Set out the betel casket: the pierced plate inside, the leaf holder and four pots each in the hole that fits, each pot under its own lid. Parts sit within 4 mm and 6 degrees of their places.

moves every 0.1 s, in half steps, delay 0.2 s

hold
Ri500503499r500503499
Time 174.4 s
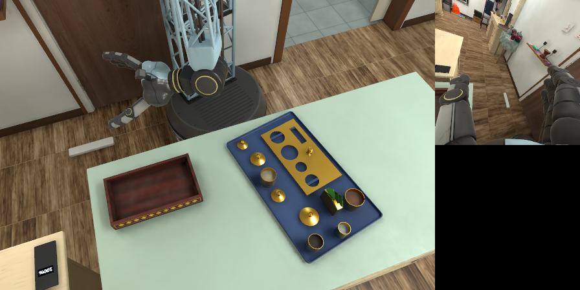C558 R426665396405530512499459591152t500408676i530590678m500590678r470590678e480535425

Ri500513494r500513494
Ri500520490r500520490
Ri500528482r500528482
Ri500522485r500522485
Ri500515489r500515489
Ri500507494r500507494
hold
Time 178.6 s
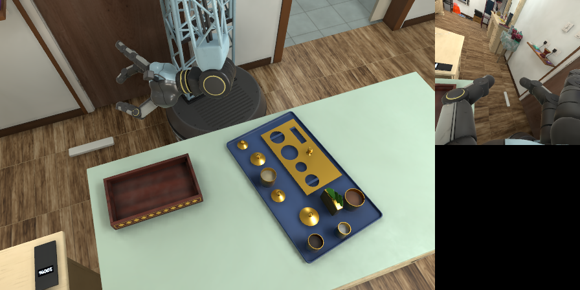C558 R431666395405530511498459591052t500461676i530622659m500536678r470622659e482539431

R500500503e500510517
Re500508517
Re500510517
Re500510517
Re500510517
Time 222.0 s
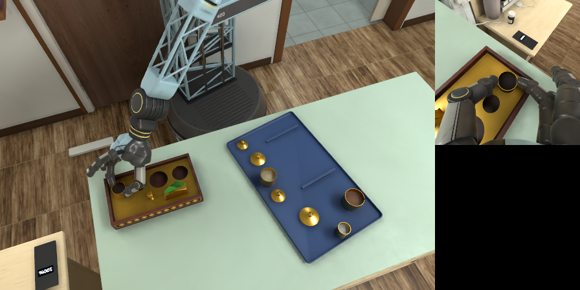C558 R419722350457573447419496559035t500470676i530595676m500528678r470602674e508589444

Rt500499500m500501500
R500502500
Rt500499500m500501500
Rt500499500i500502499
R500494500t500495500i500507497m500505500r500505497
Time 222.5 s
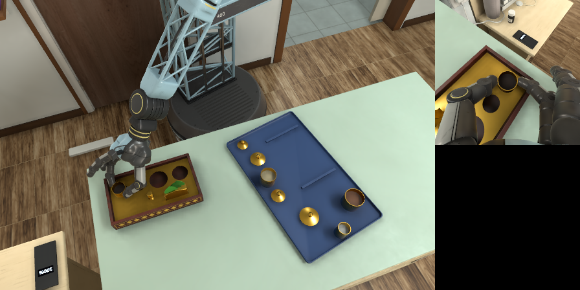C558 R419722350458574447419496559039t500468676i530595676m500530678r470602674e508589443

R500488500t500491500i500517491m500508500r500513491
R503466500i500517490m500507500r500515489
R508440500t500495500i500515490r500510493
R527418496500498500500i500511491r500511491
R552410490500494500500i500511491r500509493
R578422485500490500500i500508493
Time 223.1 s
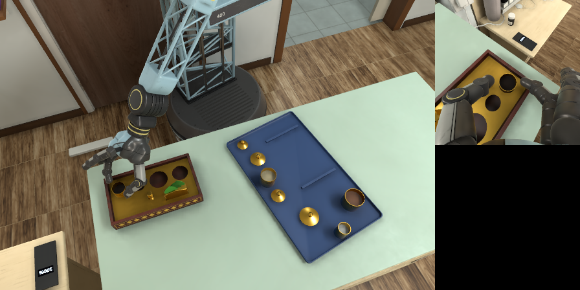C558 R420716350458573447419496559054t500460676i530613667m500538678r470615665e506583447

R599442481500486500500i500506495r500505496
R610466478501484499500
R618484477501482499500
R616492478500482500500r500501499
R619498478500480500500
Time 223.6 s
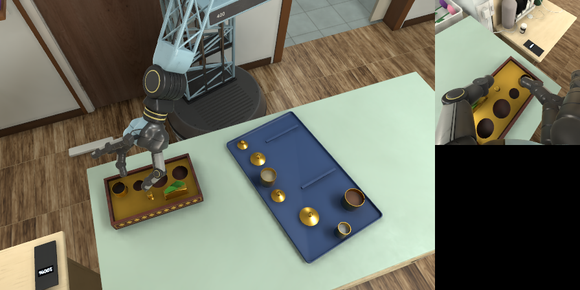C558 R440699346463573443414496551055t500460676i530624657m500538678r470624658e508569460

R619500478499480499500
R615500477499480499500
R616500478500478500500
R618500477500476500500
R616500478500476500500
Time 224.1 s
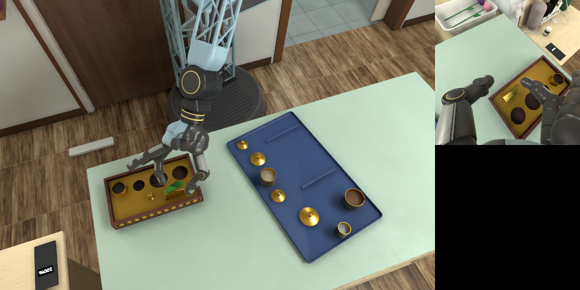C558 R469698340473573438407496536055t500459676i530625657m500538678r470623659e519568463

R618500477500476500500
R618498477500476500500
R615498477500478497500
R615500477500476497500
R618500477499476499500
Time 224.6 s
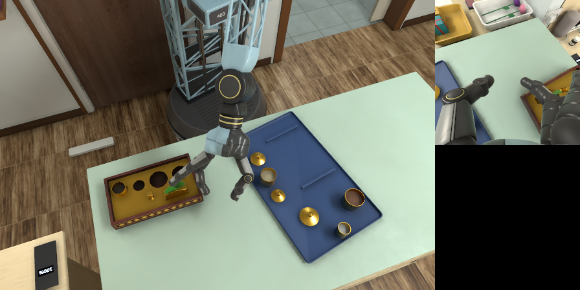C558 R499698334485573434402495517055t500459676i530625657m500538678r470623659e524569464

R618500477500476500500
R619500478500476500500e490512484
R612498477499478499500e489516483
R618500477500478497500e490520479
R618500477500478497500e486522474
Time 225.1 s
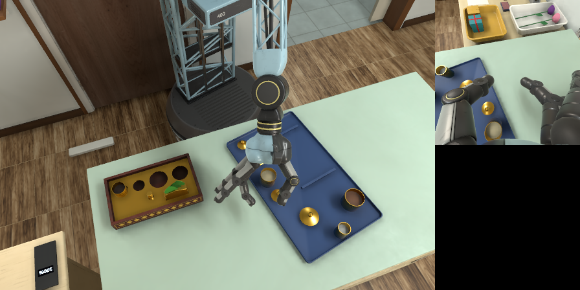C558 R528698328499574432400496497055t500459676i530625657m500538678r470623659e523570462

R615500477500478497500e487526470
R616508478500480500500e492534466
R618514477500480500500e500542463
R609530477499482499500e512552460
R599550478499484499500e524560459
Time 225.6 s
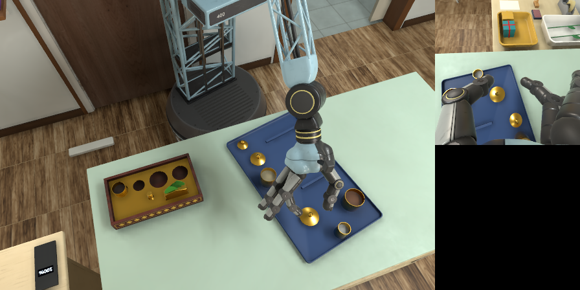C558 R558698322511574433402496479055t500459676i530625657m500538678r470623659e521577455

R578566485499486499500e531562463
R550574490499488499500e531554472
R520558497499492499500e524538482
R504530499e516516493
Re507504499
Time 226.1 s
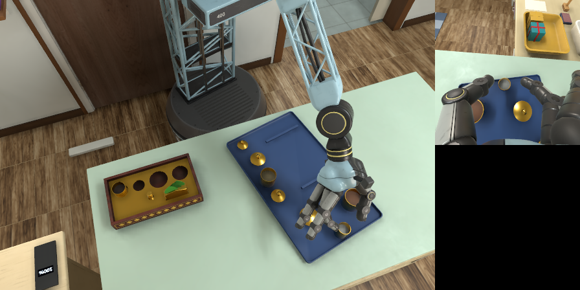C558 R581711317520574435406496466055t500459676i530625657m500538678r470623659e525591446

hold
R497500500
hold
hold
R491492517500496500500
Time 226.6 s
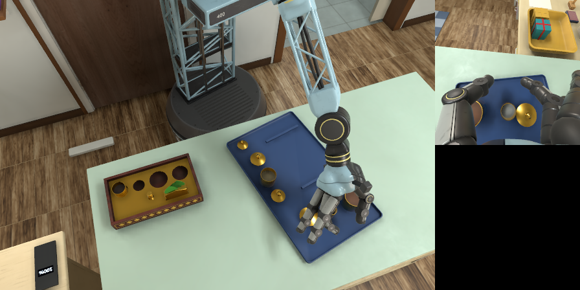C558 R581715317521573435406496465055t500459676i530625657m500538678r470623659e527593445

R481486532501490499500
R470486549503484500500
R466496554504478501500
R471510551503480503500
R479514538503484500500
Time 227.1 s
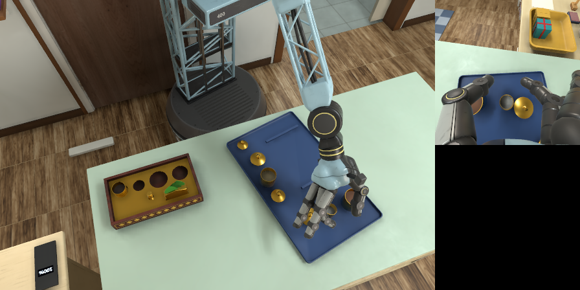C558 R578712322525574437409497460055t500459676i530625657m500538678r470623659e522588447

R493514524
hold
hold
R499502501500500500500
hold
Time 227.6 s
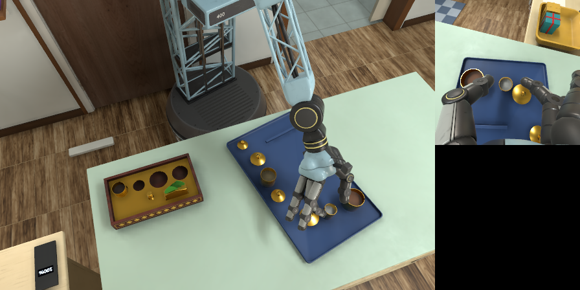C558 R574714330531575441414497450055t500459676i530625657m500538678r470623659e513585447

hold
hold
R499512501t500504500m500496500
R499522501t500505500m500495500
R500532503t500505500m500495500
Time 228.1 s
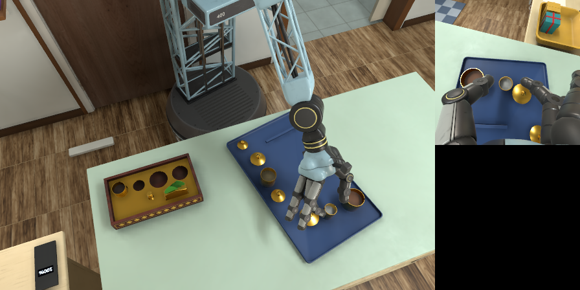C558 R574715330531575441414497450055t500459676i530625657m500538678r470623659e513585447

R500530500t500502499m500497499
R501526501t500506499i500496503m500491498r500499500
R500516500t500502500i500500501m500498500r500502498
R500508500t500505499i500498502m500494499r500500499
Rt500499500i500502498m500503501r500503497
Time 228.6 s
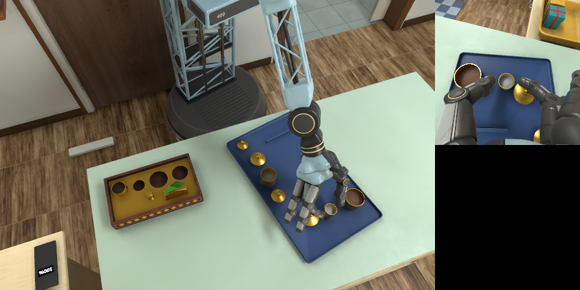C558 R573721331531575442414497450044t500464676i530624657m500532677r470622659e520587447

Rr500505496
Rr500505496
hold
Rt500503500m500497500r500504497
Rt500504500m500495500
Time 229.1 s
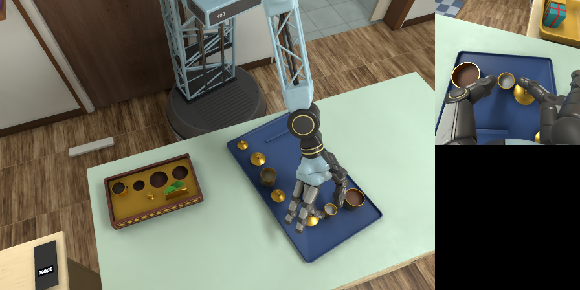C558 R573723331531575441414497450042t500466675i530624657m500531678r470621660e521588447

hold
Rt500504500m500495500
Rt500504500m500495500
hold
Rt500501500i500500501m500497499
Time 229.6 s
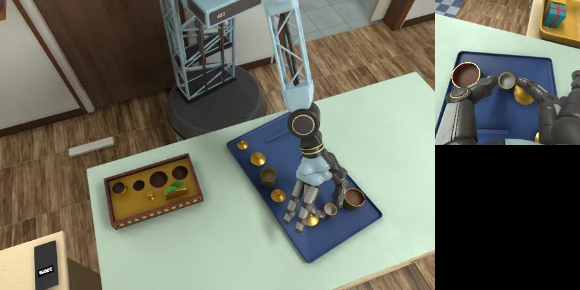C558 R573723331531575441414497450034t500469675i530624657m500527678r470624658e521588447

Rt500505499i500498502m500491497r500498502
Rt500509497i500493506m500484494r500494505
Rt500511497i500491508m500483494r500490508
R500486500t500512496i500491507r500491507
R499462501i500494504m500484495r500492506
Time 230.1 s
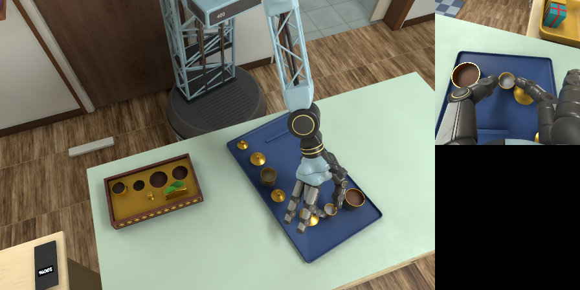C558 R573723331531575441414497450029t500471676i530618663m500524677r470620661e521588447

R491430503i500495504r500492505
R482406504t500511497i500494504r500492505e404458513
R465398507500504500500i500494504r500492505e402452523
R449400511500508500500i500496502r500492505e418448533
R429416514500512500500e435448542
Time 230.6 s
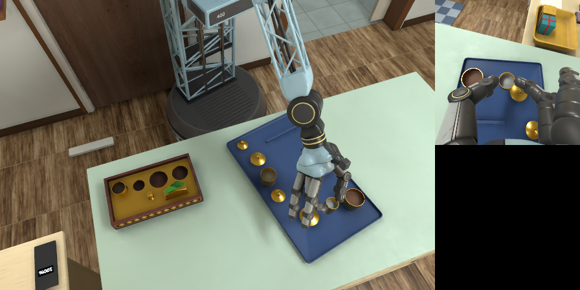C558 R571708331531575441413497450029t500471675i530608670m500524678r470607670e510582449

R412434514501514499500i500498501e449450545
R398458516503516500500i500495502e463454545
R391474518500518500500e479458541
R388490520500520500500e493462538
R388498520500520500500i500495502e505468537
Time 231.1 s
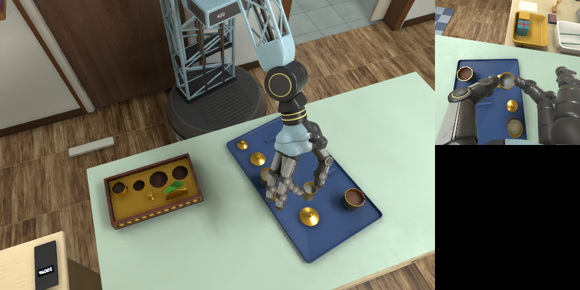C558 R551691335524575438408497461029t500472675i530602673m500524678r470600674e497569460

R387498519501522501500i500495502e514472534
R388500520501522501500
R387498519500524500500
R388500518500524500500
R390500519501524501500
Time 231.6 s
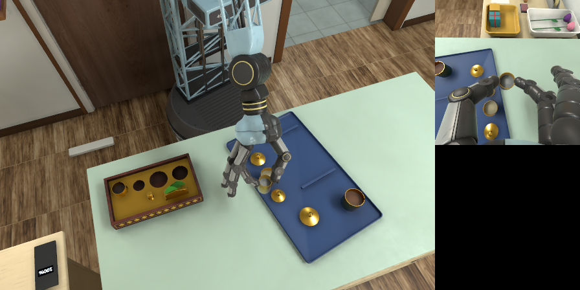C558 R522690340512575435402497478029t500472675i530595676m500524678r470600675e497561469

R387500519501524501500
R387498519500524500500
R390500519500524500500
R388500518501524501500
R388498518500524503500
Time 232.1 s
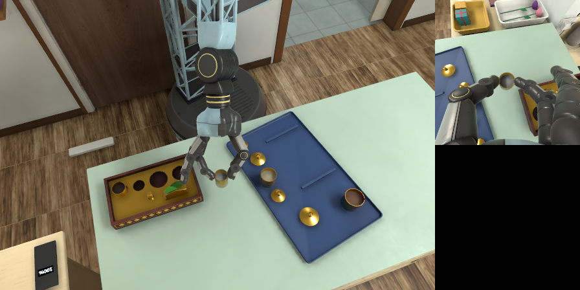C558 R494690345499575433400498498029t500472675i530595676m500524678r470600675e500557473

R388498518500524503500
R390500519500522500500
R385502518500522500500e469502497
R385504518500520500500
R391510518501520501500
